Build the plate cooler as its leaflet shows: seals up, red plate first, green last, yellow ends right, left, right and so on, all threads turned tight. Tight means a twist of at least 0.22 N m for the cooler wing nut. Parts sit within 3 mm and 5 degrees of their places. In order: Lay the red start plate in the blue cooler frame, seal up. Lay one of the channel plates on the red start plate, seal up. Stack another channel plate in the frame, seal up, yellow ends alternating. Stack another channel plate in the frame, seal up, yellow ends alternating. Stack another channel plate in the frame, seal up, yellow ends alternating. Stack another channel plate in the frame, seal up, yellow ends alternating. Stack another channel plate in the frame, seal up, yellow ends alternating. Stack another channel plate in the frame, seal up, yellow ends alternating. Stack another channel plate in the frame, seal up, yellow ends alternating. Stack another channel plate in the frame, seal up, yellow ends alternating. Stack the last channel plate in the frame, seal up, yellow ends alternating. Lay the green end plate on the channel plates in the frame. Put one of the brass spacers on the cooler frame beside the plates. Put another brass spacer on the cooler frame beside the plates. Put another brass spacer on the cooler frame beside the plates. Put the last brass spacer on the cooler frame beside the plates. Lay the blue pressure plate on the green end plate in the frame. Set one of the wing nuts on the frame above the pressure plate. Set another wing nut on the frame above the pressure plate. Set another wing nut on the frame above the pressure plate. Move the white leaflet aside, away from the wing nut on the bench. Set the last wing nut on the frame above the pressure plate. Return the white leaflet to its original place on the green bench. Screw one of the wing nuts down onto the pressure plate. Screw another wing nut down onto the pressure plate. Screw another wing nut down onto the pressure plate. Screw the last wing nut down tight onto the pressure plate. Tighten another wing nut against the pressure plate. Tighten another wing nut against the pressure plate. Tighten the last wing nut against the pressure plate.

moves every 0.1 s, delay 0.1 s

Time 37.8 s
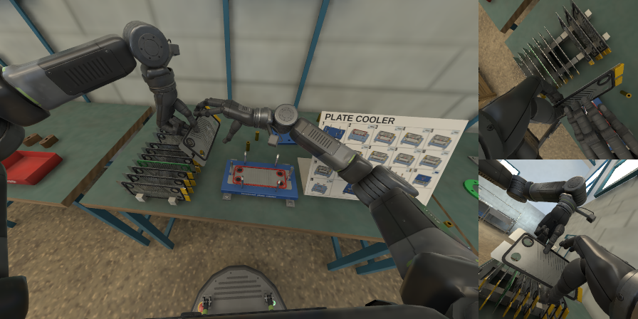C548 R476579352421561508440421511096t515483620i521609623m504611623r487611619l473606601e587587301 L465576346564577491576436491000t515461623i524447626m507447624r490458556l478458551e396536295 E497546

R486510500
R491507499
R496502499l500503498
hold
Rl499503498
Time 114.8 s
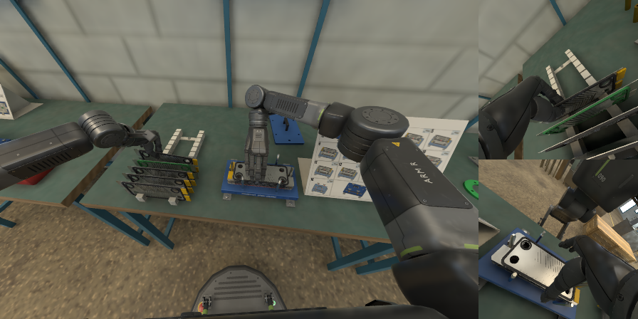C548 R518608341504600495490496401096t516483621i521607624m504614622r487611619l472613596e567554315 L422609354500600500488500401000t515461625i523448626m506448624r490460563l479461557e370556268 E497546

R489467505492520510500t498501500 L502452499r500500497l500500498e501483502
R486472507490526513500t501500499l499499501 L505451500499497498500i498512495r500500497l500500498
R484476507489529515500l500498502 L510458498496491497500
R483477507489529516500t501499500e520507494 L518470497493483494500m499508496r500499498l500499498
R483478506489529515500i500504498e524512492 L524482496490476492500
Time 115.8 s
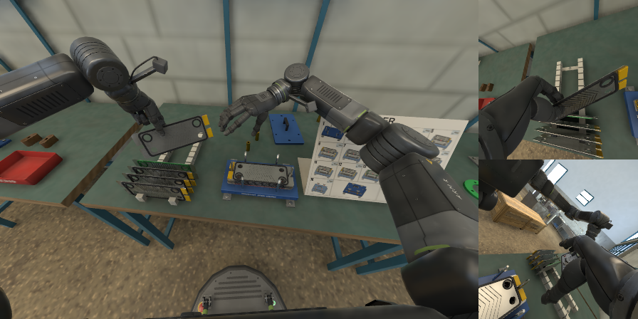C548 R497577348444581487429444458096t515482620i521609623m504612622r487611619l472609599e587568307 L440580351527595482545471416000t515460624i525447626m506446624r490459557l478459552e383541285 E497546

R482479503490530516500 L529493493488469491500
R482483503491528514500 L529494493487469490500
R482488502492524513500 L530495493487469489500i498514494m499507497r500498499
R485500501495516509500 L528495493488470490500e516497512
R487510500497508505500 L526495493489472491500
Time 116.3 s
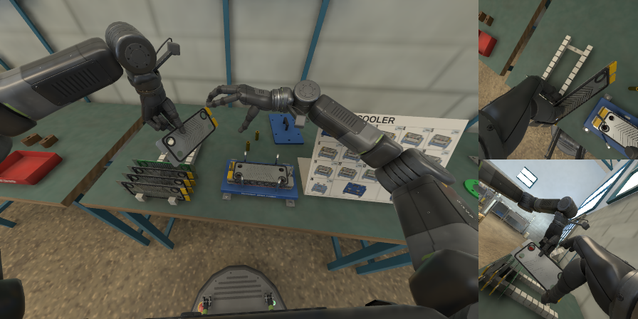C548 R487568351423564507436423504096t515482620i521610623m504612622r487612619l472609599e595576300 L457577347553583484574445461000t516460624i524446626m506447624r490457556l478458551e393539294 E497546

R491512500499503502500 L519495495491478493500
R495510499 L512498496494486495500
R498504499 L506498498
L502498498
L500498498500500500500
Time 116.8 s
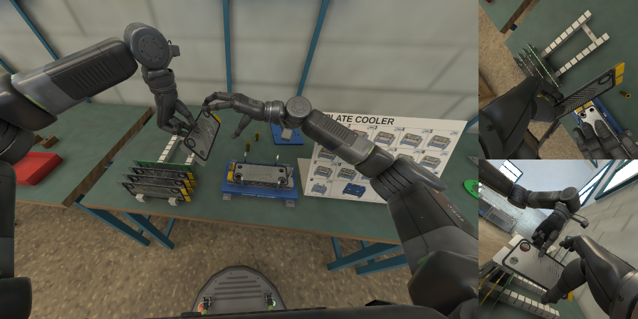C548 R484573352422562509439421508096t515482620i521610623m504612622r487611619l472609599e594580300 L465577346564577492576436490000t516460624i526446626m505446624r490457556l478458551e396540296 E497546

hold
R499500499
R495503500500500501500
R490508500499501501500
R483513501498501502500
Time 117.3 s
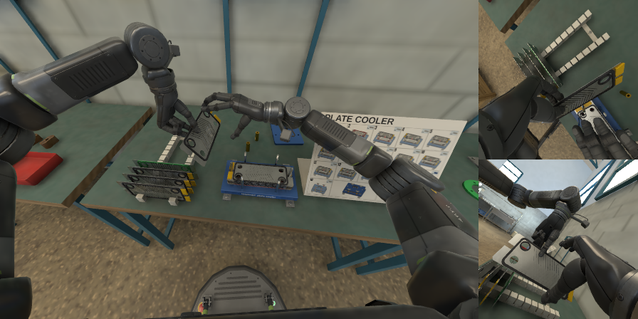C548 R483574352422562509439421508096t515482620i521610623m504612622r487611619l472609599e593580300 L465577346564577492576436490000t516460624i526446626m505446624r490457556l478458551e396540297 E497546

R478517502498501502500e483512506
R478517502
R480514501
R485510500500500501500
R490507499 Lt501478491i495515494m500506498
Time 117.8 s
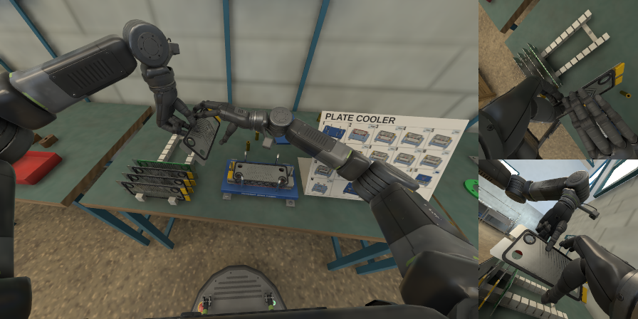C548 R473581353421560509441420510096t515482620i521610623m504612622r487611619l472609599e585585302 L465576346564577492576436490000t516460624i526446626m505446624r490457556l478458551e396540296 E497546

hold
R499500499
hold
hold
Rt500506503i500496502m500495502r500492502l499498502
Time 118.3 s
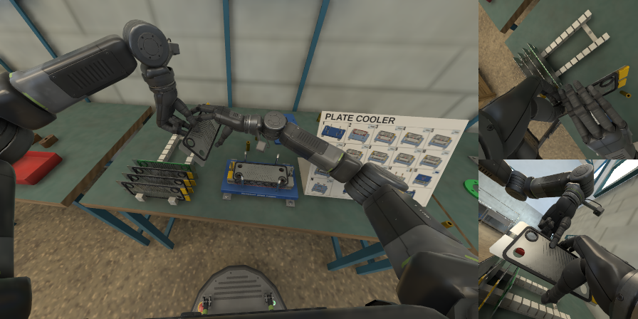C548 R470584354420559509441420511096t515482620i521610623m504612622r487611619l472609599e583587303 L465576346564577492576436490000t515460624i526447626m506446625r490457556l478458551e396540296 E497546

Rt501507503i500495502m500492502r499492502l498497502
Rt502511503i500501499m499492501r498492502l498497502
Rt503519504i501500500m499492501r498492502l500495503
Rt502518504i500499501m499492501r499492501l501494503
Rt502515503i501492503m500493501r500492501l501494503
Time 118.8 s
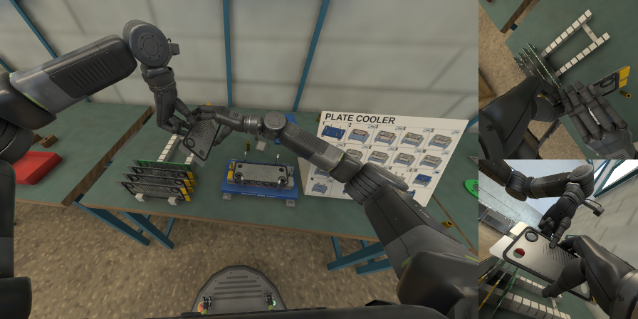C548 R470584354420559509441420511092t517498625i522608623m503601624r485600622l471602604e583587303 L465576346564577492576436490000t515460624i526448626m506446625r490457556l478458551e396540296 E497546

Rt499497499i502492503m500493501r500492501l501494503
Rt499501499m500494501r500492501l501495502
Rt498503499i502497501m500494500r500492501 Lt503478491i494515493m500507497
Rt498505500i501500500m500494500r500492500l502497501
Rt498504500m500494500r500492500
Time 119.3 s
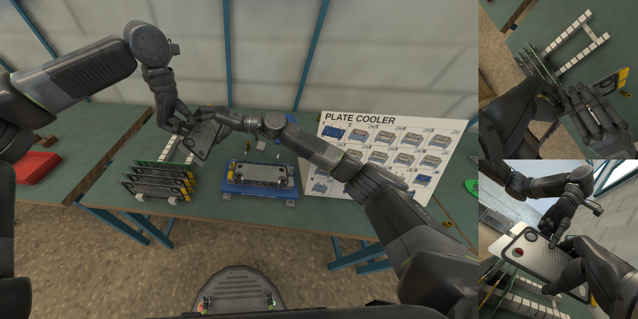C548 R470584354420559509442420511087t519495624i523604625m503592625r485592623l472595607e583587303 L465576346564577492576436490000t515460624i525447626m506446625r490457556l478458551e396540296 E497546

R501499499m500495501r501492500l502498501 Li498514494
Rt499505500m501495501r501492500l501499500
hold
hold
Rt497504500i501498500m500493499r501492500l499503499
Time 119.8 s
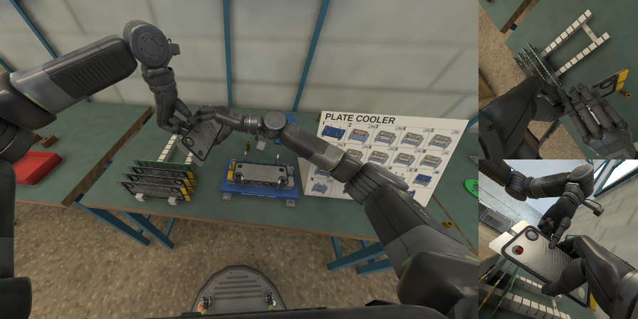C548 R470584354420559509441420511084t520496624i523604625m504586626r486587623l473593608e583587303 L465576346564577492576436490000t515460624i524447626m507446625r490457556l478458551e396540296 E497546

Rl499503499
Rt496504500i501497501r501493500 Lt502482493i497512495m499505498
Rm500496500l500504498 Lt501493498i499504498m500502499
Lt500501500i500499500m500499500
Rt496505500i501498501l500502499 Lt500501500i500499500
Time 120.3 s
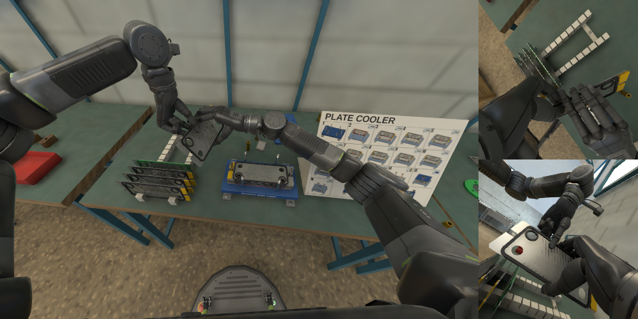C548 R470584354420559509441420511082t520496624i524603625m503583626r486586623l472595607e583587303 L465576346564577492576436490000t515461625i524447626m506445625r490457556l478458551e396540296 E497546

Lt500502500i500498500m500499500
Lt500502500i500498500m500498500
L501499499t500505500i500494500m500495500r500501501l500500501
Ri501497501 Lt500507499i499491499m500491499r500502504l500502504
Lt500506500l500501503
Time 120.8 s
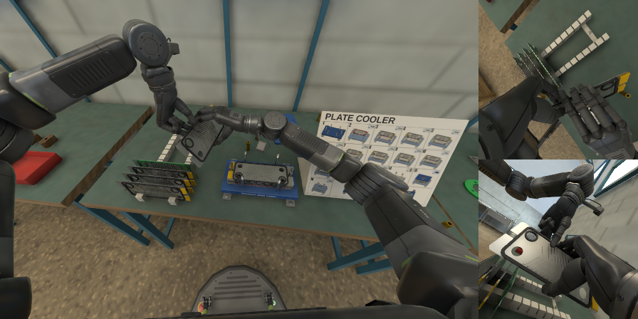C548 R470584354420559509441420511081t520496623i525602626m503583626r486586623l472595607e583587303 L465576346564577492576436490012t515466624i524440626m507439625r490458557l478458552e396540296 E497546

Li500496500m500497500r500502506l500501504
Rt498505500i501496501 Lr500500504
Rr501494500e497504499 Lr500500504l501502504
Re493512496 Lr500500503
Re490517494 Ll501501503
